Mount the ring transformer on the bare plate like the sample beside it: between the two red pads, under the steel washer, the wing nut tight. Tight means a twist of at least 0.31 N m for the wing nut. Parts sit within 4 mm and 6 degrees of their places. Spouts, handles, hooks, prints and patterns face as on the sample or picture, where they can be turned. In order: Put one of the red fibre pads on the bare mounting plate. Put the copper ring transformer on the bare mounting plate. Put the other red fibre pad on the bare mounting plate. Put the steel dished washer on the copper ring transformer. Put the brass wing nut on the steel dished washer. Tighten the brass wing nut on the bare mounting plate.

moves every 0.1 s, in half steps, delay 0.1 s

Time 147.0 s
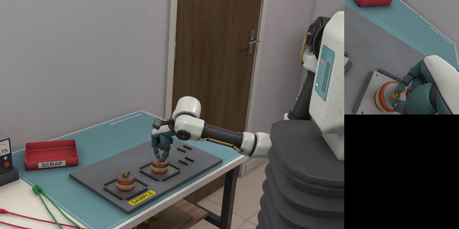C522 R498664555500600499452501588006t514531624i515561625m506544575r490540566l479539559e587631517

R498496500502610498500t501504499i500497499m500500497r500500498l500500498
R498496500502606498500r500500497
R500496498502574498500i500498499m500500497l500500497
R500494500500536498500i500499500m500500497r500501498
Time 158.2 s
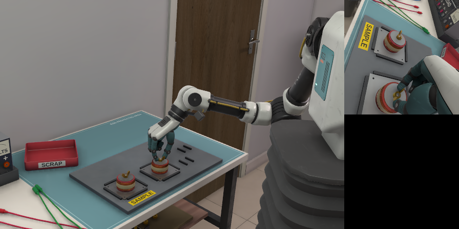C522 R498663554500600500412500453006t512532624i515562626m506543575r490540566l479539559e597621555

Rt524514494i498500499
Rt524514494
Rt525514494
R500500490498518498500t512508498i500498499r500500499
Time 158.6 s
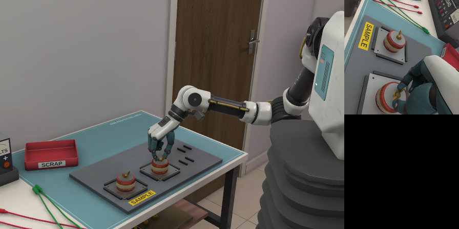C522 R498663554500600500412500453006t513532624i515562625m506543575r490540566l479539559e597621555

R498500489498538498500t505506499i501496499m500500497r500500497l500500498
R498500491500550500500t503505499
R497498493500550500500m500500497r500500497l500500497
R499498494500536500500m500500497r500500497
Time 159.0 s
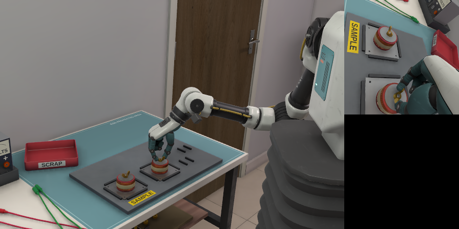C522 R498664553500600500402500480006t506531624i517561625m506543572r490540563l479539557e599624548

hold
hold
R498498498500514498500
R497498495500528498500m500500499r499501499l500501499
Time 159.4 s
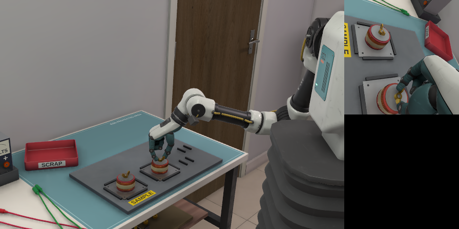C522 R498664553500600500401500489006t503531623i517560625m506543569r490540561l479539556e600626546

R497496495500534500500
R497496495502532500500
R497498495500520500500
R497498495500510500500
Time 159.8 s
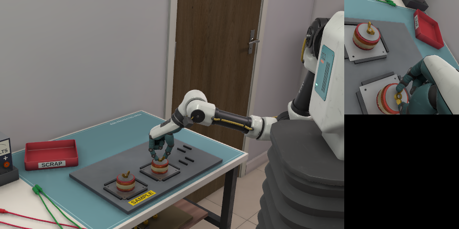C522 R497664553500600500400500508004t500531622i517558624m506543569r490541561l478540555e599628540

hold
hold
R500498498500488498500
R502498498500472498500
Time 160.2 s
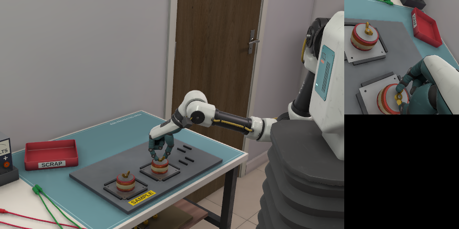C522 R497664553500600500400500506005t500531622i518558624m506543569r490541561l478540555e599628540

R502498500500464500500
R502498500500462500500
R500498500500460500500
R500496500500460500500
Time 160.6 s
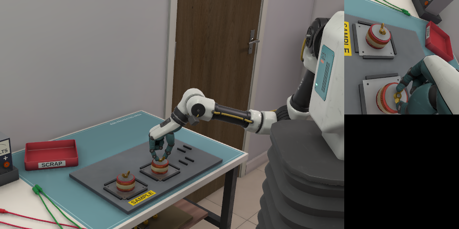C522 R498664554500600500402500478005t507531624i517559624m506543569r490541561l478540555e599624549

R500496500500458500500t509504500i499501501m500500501r500500501l501500501
R500498500500458500500t507501500i498503501m500500502r500500502l501499503
R500498502500456500500t506499501i498504501m500500505r500501504l500499504
R500496502500458500500t505498501i499505501m500500505l500499503
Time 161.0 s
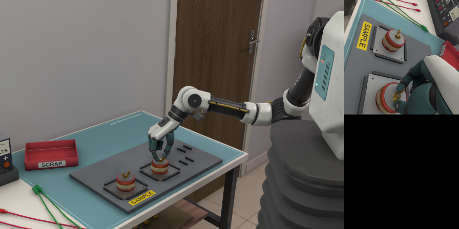C522 R498664554500600500412500452005t511531624i516560625m506543570r490541562l479540557e597621554

R500494502500460500500t505498501i499505501m500500502r500500502
R500490500498464500500t504494500i499508500m500500501
R500478498498478500500t502493500i500507500r500499501
R502462498500490500500t499496500i500503500
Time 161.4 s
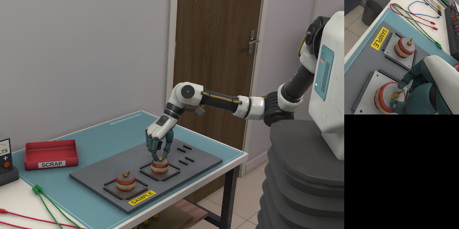C522 R498662554500600499429500430016t517526625i515569626m507543574r490541565l479539559e591617558

R505442505t498492500i500507500r500499501
R512428512t499496500i500504500
R523418529t500489500i500511500
R533418541t500497500i500503500
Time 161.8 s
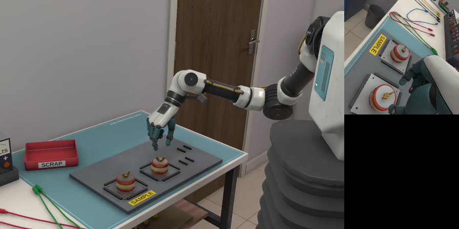C522 R500649558500600500430500429026t515518625i515576626m507543574r490540566l479539559e594610569

R538432546t500488500i500511500
R535448541
R522470524
hold
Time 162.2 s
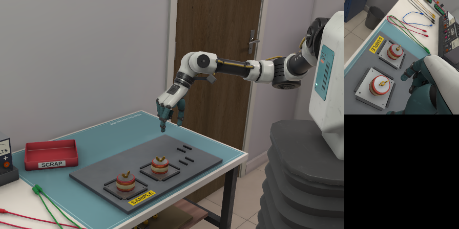C522 R507638566500600500430500429043t515507625i515586626m507543574r490540566l479539559e601591585

hold
hold
hold
hold
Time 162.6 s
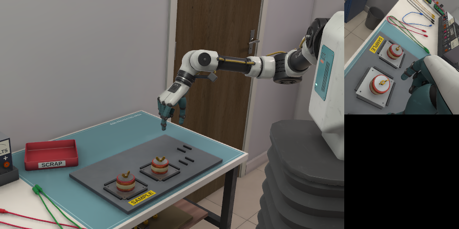C522 R507638566500600500430500429044t515506625i515587626m507543574r490540566l479539559e601591585

hold
hold
R500496498
hold
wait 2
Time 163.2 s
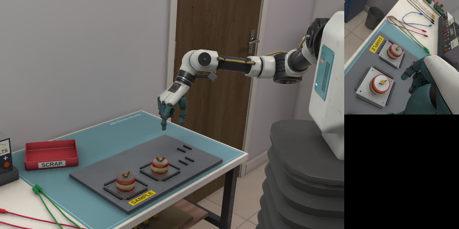C522 R507638566500600500430500429044t515506625i515587626m507543574r490540566l479539559e602590585

hold
hold
hold
hold
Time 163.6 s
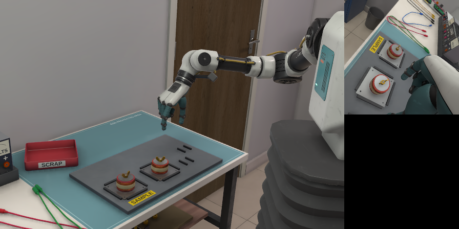C522 R507638566500600500430500429044t515506625i515587626m507543574r490540566l479539559e602590585

hold
hold
hold
hold
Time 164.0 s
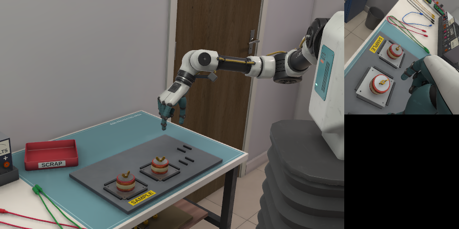C522 R507638566500600500430500429044t515506625i515587626m507543574r490540566l479539559e602590585

done
